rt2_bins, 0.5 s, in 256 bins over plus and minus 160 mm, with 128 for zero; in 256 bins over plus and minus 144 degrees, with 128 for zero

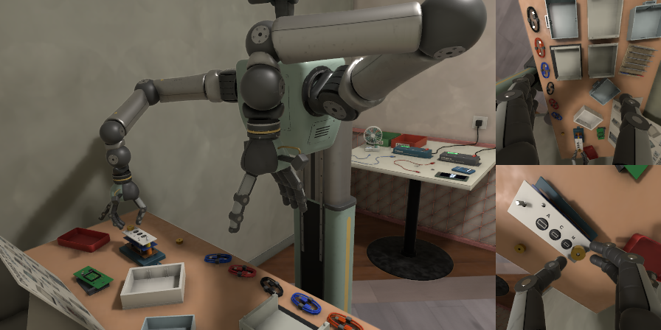R 475 -343 107, -1 -1 -100, 83 -55 0, 36, tips 0 -27 145, 23 26 147, 0 26 147, -23 103 129. L 415 322 349, 1 1 -100, 100 0 1, 126, tips 0 76 145, 23 -74 147, 0 -74 147, -23 -74 147. Base. Camera 812 806 645, -57 -77 -30, -79 61 -5

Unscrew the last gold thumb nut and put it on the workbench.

0 128 128 120 128 128 128 187 128 130 128 128 126 128 128 126 128 128 128 128 128 128 128 128 128 128 0 128 128 128 128 128 128 128 128 128 128 128 128 128 128 128
